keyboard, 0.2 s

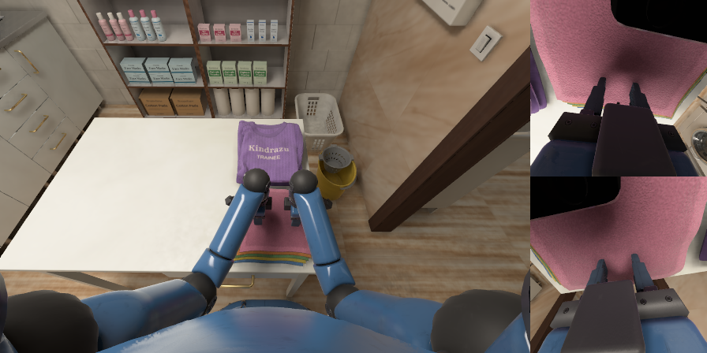R 109 745 344, 0 100 0, 4 0 100, 45. L -24 745 349, 0 100 0, -4 0 -100, 45. Base. Head 0 55. Camera 1582, 0 82 57, 100 0 0

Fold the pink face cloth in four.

R> f1 L> f1
